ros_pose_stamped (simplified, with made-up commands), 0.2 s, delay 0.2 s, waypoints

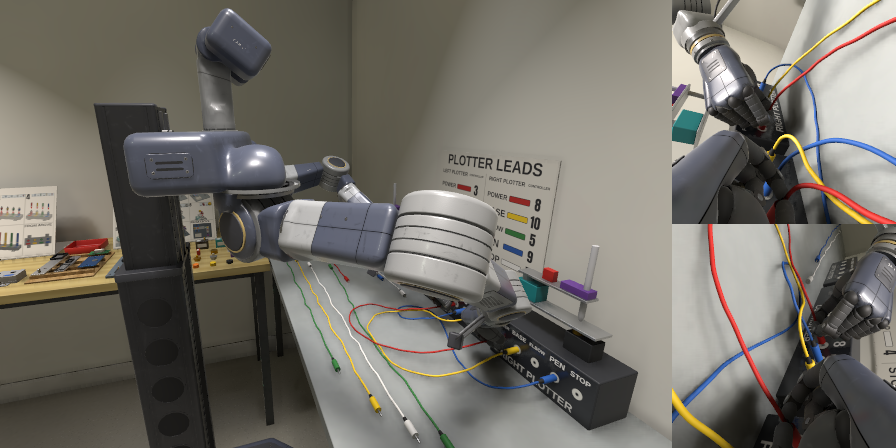R 545 -227 40, 55 -1 -84, -1 100 -2, 0, tips 19 38 104, 20 52 106, 7 45 63, -10 42 56, -22 41 51. L 535 -75 43, 50 -16 -85, 0 98 -18, 0, tips 18 -37 106, 19 -52 108, 6 -45 63, -10 -42 56, -22 -42 51. Base. Camera 39 -736 486, 29 92 -27, 95 -30 -1
right_pose: {position: {x: 0.5450, y: -0.2269, z: 0.0396}, orientation: {x: -0.008, y: 0.959, z: -0.009, w: 0.284}}
right_gripper: {position: 0.0000}
right_thumb: {thumb_x: 0.0189, thumb_y: 0.0377, thumb_z: 0.1035}
right_index: {index_x: 0.0196, index_y: 0.0519, index_z: 0.1059}
right_middle: {middle_x: 0.0067, middle_y: 0.0451, middle_z: 0.0627}
right_ring: {ring_x: -0.0101, ring_y: 0.0421, ring_z: 0.0564}
right_little: {little_x: -0.0218, little_y: 0.0413, little_z: 0.0512}
left_pose: {position: {x: 0.5351, y: -0.0748, z: 0.0425}, orientation: {x: -0.021, y: 0.961, z: -0.086, w: 0.260}}
left_gripper: {position: 0.0000}
left_thumb: {thumb_x: 0.0176, thumb_y: -0.0373, thumb_z: 0.1059}
left_index: {index_x: 0.0190, index_y: -0.0524, index_z: 0.1082}
left_middle: {middle_x: 0.0063, middle_y: -0.0449, middle_z: 0.0628}
left_ring: {ring_x: -0.0100, ring_y: -0.0423, ring_z: 0.0562}
left_little: {little_x: -0.0217, little_y: -0.0418, little_z: 0.0509}
base: {forward: 0.0000, left: 0.0000, turn_left: 0.000}

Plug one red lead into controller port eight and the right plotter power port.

right_pose: {position: {x: 0.5600, y: -0.2322, z: 0.0424}, orientation: {x: -0.001, y: 0.957, z: -0.014, w: 0.290}}
right_thumb: {thumb_x: 0.0202, thumb_y: 0.0548, thumb_z: 0.0944}
right_index: {index_x: 0.0232, index_y: 0.0350, index_z: 0.0948}
right_middle: {middle_x: 0.0067, middle_y: 0.0443, middle_z: 0.0634}
right_ring: {ring_x: -0.0096, ring_y: 0.0408, ring_z: 0.0575}
right_little: {little_x: -0.0212, little_y: 0.0406, little_z: 0.0514}
left_pose: {position: {x: 0.5533, y: -0.0730, z: 0.0428}, orientation: {x: -0.022, y: 0.961, z: -0.085, w: 0.261}}
left_gripper: {position: 0.0005}
left_thumb: {thumb_x: 0.0206, thumb_y: -0.0583, thumb_z: 0.0930}
left_index: {index_x: 0.0240, index_y: -0.0334, index_z: 0.0932}
left_middle: {middle_x: 0.0063, middle_y: -0.0444, middle_z: 0.0626}
left_ring: {ring_x: -0.0102, ring_y: -0.0435, ring_z: 0.0557}
left_little: {little_x: -0.0211, little_y: -0.0410, little_z: 0.0515}
base: {forward: -0.0004, left: 0.0000, turn_left: 0.000}
